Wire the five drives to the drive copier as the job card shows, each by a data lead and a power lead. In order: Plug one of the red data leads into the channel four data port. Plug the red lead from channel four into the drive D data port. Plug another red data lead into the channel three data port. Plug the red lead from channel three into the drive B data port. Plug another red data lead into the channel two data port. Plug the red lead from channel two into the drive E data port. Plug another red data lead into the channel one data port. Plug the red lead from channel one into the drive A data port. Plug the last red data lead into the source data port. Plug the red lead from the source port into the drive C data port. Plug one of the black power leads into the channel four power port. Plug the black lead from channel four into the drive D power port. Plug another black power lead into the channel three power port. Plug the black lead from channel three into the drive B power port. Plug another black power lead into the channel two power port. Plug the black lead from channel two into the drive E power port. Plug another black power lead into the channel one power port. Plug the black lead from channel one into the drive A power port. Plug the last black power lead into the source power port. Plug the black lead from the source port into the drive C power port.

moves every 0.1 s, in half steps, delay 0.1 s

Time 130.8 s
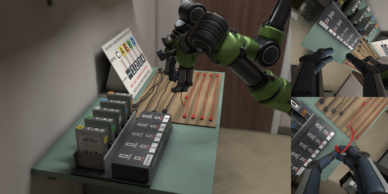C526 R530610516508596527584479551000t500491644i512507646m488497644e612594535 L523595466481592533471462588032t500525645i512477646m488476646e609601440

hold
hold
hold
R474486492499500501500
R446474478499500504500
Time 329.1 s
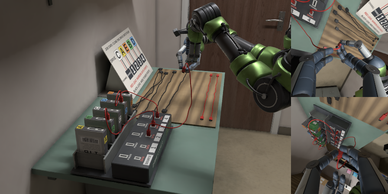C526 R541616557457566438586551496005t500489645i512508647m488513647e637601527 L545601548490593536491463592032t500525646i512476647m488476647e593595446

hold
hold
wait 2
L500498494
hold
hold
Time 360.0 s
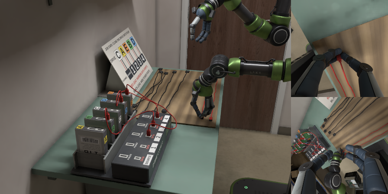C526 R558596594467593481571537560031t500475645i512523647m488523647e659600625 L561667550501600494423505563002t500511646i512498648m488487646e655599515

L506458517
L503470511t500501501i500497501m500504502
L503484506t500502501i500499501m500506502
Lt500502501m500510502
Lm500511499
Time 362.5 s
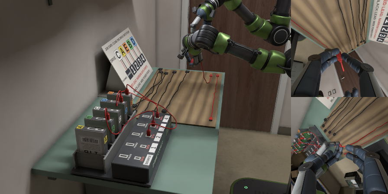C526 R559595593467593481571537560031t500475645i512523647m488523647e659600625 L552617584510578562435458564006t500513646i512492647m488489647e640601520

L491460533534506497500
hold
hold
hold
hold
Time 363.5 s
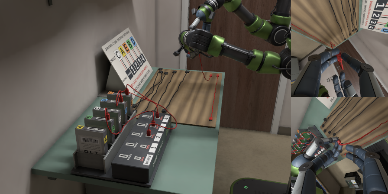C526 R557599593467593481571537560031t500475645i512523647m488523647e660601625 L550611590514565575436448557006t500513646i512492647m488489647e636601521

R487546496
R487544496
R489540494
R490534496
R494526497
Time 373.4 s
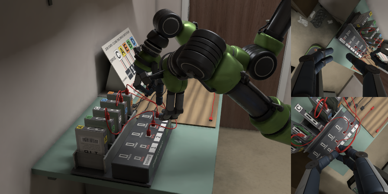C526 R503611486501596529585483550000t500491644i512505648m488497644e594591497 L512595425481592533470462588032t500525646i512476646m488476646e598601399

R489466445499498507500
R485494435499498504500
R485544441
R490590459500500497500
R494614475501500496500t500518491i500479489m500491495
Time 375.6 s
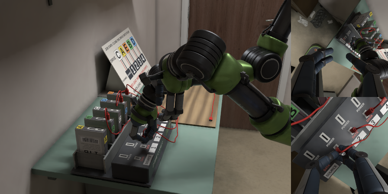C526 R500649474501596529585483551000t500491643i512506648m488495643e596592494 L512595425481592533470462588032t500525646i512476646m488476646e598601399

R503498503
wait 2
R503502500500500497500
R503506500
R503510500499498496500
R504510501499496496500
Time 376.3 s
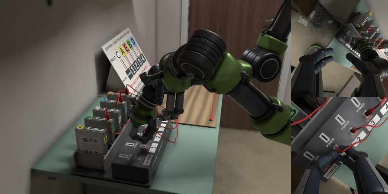C526 R500650474502596529584482551000t500491643i512506648m488495643e596592493 L512595425481592533470462588032t500525646i512476646m488476646e598601399

R504510501
R503508503
R501508501
R501506501
hold
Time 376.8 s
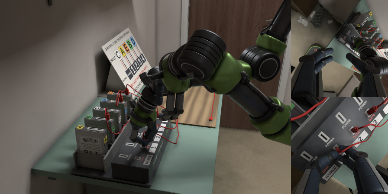C526 R500652474503596529583481552000t500491643i512506648m488495643e595591494 L512595425481592533470462588032t500525646i512476646m488476646e598601399

Rt500517492i500478489m500492496
Rt500521489i500475487m500489494
Rt500524485i500472484m500486491
Rt500527482i500469481m500484489
Rt500530480i500467479m500482488
R504502501t500533476i500464476m500480485
Rm500481486
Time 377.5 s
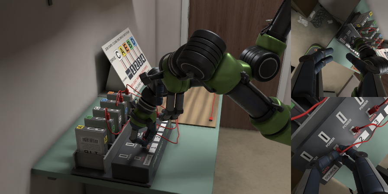C526 R499652474503596529583481552000t500492643i512506648m488493642e595591494 L512595425481592533470462588032t500525646i512476646m488476646e598601399

R504506501
R503508503t500532477
R503512503
R504514504
R504516504
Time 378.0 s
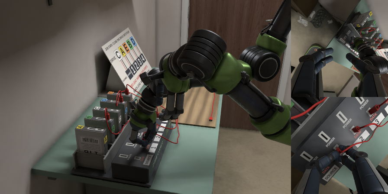C526 R499653474503596529583482552000t500493642i512506648m488492641e595591493 L512595425481592533470462588032t500525646i512476646m488476646e598601399

R506520503
R506522503
R507524504
R507522504
R507518504
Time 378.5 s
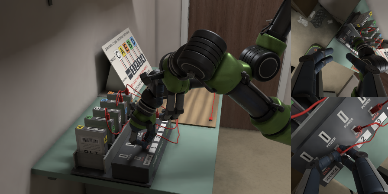C526 R499654474503596529583482552000t500494641i512507648m488492641e594591493 L512595425481592533470462588032t500525646i512476646m488476646e598601399

hold
hold
R507510504
R509504506
R507498504
R507494504
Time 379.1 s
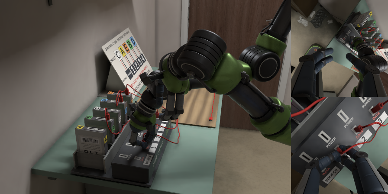C526 R499654474503596529583482552000t500494641i512507648m488491640e594591493 L512596425481592533470462588032t500525646i512476646m488476646e598601399

R507492504
hold
hold
hold
hold
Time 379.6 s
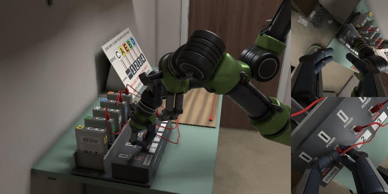C526 R499654474503596528583481553000t500493642i512506648m488491640e595591494 L512595425481592533470462588032t500525646i512476646m488476646e598601399

hold
hold
L506498503
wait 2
R506496503t500527482i500468479m500489491
R506498503t500507495i500490492m500509501
Rt500482503i500517498m500531506
Rt500473504i500526499m500536506
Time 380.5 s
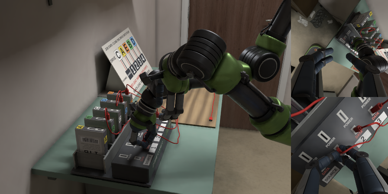C526 R499654474503596528583482553000t500492641i512507647m488495641e595591494 L512595425481592533470462588032t500525646i512476646m488476646e598601399

Rt500474504i500528499
R501498501t500482502i500516500m500519501
R500492500t500487501i500506499
R499480501t500488501i500501500
R499470501i500499500
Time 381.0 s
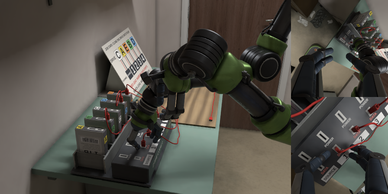C526 R500653474503596529583481552049t500466645i512534646m488532646e595591494 L512595425481592533470462588032t500525646i512476646m488476646e598601399

R501456501t500499500
R504430501t500504500
R504400501t500505500
R503374500
R501362501
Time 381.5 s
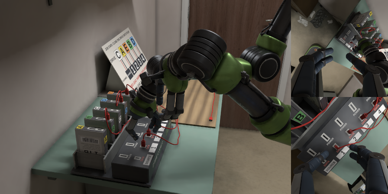C526 R500640474503596529583482553051t500464645i512533646m488533646e595591494 L512595425481592533470462588032t500525646i512476646m488476646e598601399

R504356507
R509358520497502497500
R519372546496504493500
R528390575493506490500
R538430604491508486500
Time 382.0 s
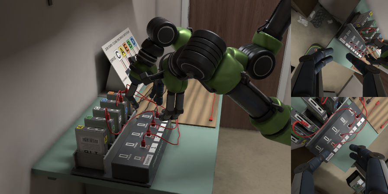C526 R501613478505596527583481552050t500465645i512533646m488533646e591589493 L512595425481592533470462588032t500525646i512476646m488476646e598601399

R546468625490510485500
R549504634490512482500
R550526635490512482500
R550540632490512482500
R553550629490512485500
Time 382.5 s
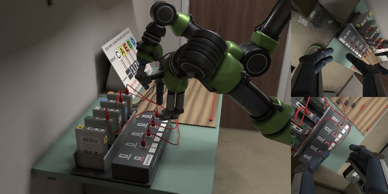C526 R510609503517597519585476547050t500465645i512533646m488533646e592591503 L512595425481592533470462588032t500525646i512476646m488476646e598601399

R553556627490514490500
R553560624490514493500
R553560624490514496500
R553562624491514497500
R554564622492514500500
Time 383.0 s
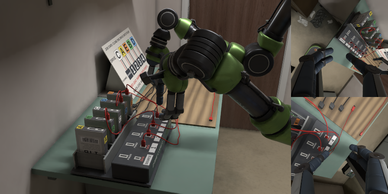C526 R520621528524596510587474541050t500465645i512533646m488533646e600594513 L512595425481592533470462588032t500525646i512476646m488476646e598601399

R555566621493514504500
R555566618494516509500
R555566618497516511500
R557568617497518514500
R558568618500518517500
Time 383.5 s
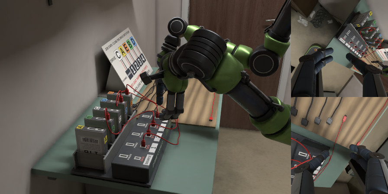C526 R531634552521598502592479533050t500465645i512533646m488533646e609597518 L512595425481592533470462588032t500525646i512476646m488476646e598601399

R560568617503520520500
R561566612506520520500
R557560602509520520500
R549550587510518518500
R533532558
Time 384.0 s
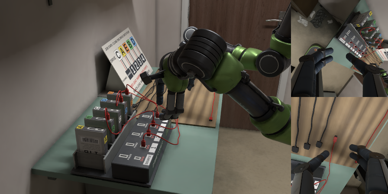C526 R543649577507600502598493518050t500465645i512533646m488533646e619599520 L512595425481592533470462588032t500525646i512476646m488476646e598601399

R519516529504506507500
R507504510
hold
hold
hold
hold
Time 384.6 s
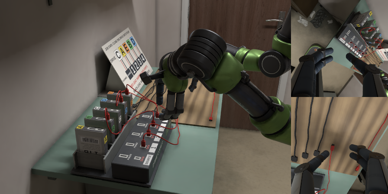C526 R545651581504600504599495515050t500465645i512533646m488533646e621599520 L512595425481592533470462588032t500525646i512476646m488476646e598601399

hold
R503498497 L501500496
hold
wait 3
R476524482501490501500t500505500i500496500m500495500
R453544468501480501500
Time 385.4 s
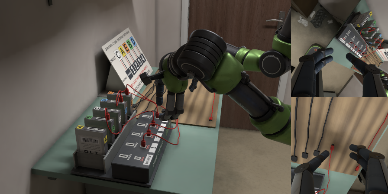C526 R545651580504600504599495515050t500465645i512533646m488533646e621599520 L512595425481592533470462588032t500525646i512476646m488476646e598601399

R453544468501480501500t500505500i500496500m500495500
Rt500505500i500496500m500495500
R490508490t500505500i500496500m500495500
Rt500501500i500499500m500501500
Rt500509498i500493499m500493499
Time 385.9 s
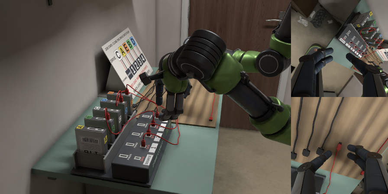C526 R538657576504600505597495525036t500473645i512527646m488526646e618598521 L512596425481592533470463588032t500525646i512476646m488476646e598601399

Rt500501500i500498500m500499500
Rt500508500i500485501m500491500
R501500499t500505501i500485501
hold
hold
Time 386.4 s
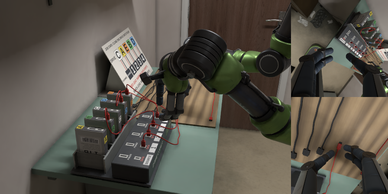C526 R538657576503600505597496525019t500481645i512515647m488519646e618598520 L512595425481592533470462588032t500525646i512476646m488476646e598601399

hold
hold
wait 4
R503512500500498500500
R503528500
R501540501
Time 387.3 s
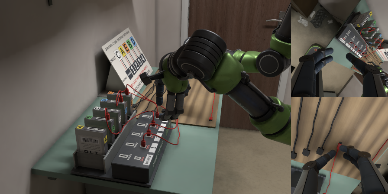C526 R538658576503600505597496525012t500482645i512508647m488516646e618598520 L512595425481592533470462588032t500525646i512476646m488476646e598601399

R501542501500498500500
R501540501
R503536500500498500500
R501528499
R501520499
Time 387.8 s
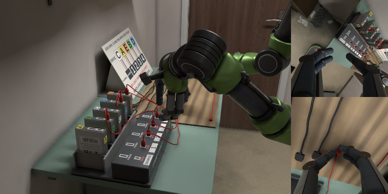C526 R538667576503600505596495526012t500482645i512508647m488516646e617598522 L512595425481592533470462588032t500525646i512476646m488476646e598601399

R501514499
R501512499
hold
hold
Ri500499500
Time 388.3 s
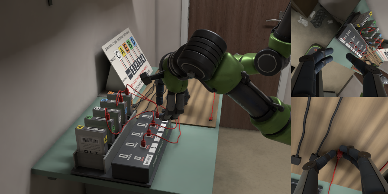C526 R538669577503600505596495527012t500482645i512508647m488516646e617598522 L512595425481592533470462588032t500525646i512476646m488476646e598601399

hold
Ri500499500
hold
Rt500507500m500495500
Ri500498500
hold
Rt500504500m500497500
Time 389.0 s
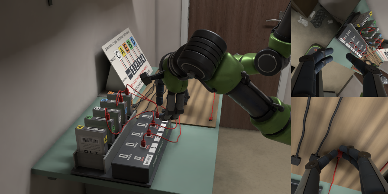C526 R538669577503600505596495526006t500487646i512508647m488513647e617598522 L512595425481592533470462588032t500525646i512476646m488476646e598601399

Rt500505499m500495500
Rt500506498m500493499
Rt500507497m500491498
Rt500508497i500497500m500490497
Rm500489496
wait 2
R503500497
R503494497
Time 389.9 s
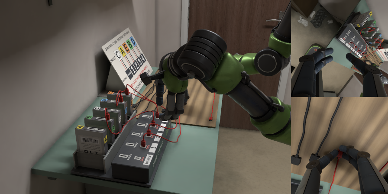C526 R538669577503600506596495527004t500488646i512508647m488512648e617598522 L512595425481592533470462588032t500525646i512476646m488476646e598601399

R503488497
R503482497t500501499i500500499m500499498
R501472499i500502499m500498497
R501464499t500502498i500504498m500496496
R501458499t500503498i500502500m500494496
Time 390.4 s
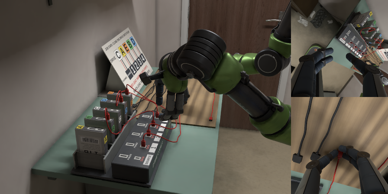C526 R538667576503600505596495527005t500488646i512507646m488514647e617598521 L512595425481592533470463588032t500525646i512476646m488476646e598601399

R503458500t500504498m500492497
R503468500t500505499i500499501m500491498
hold
hold
hold
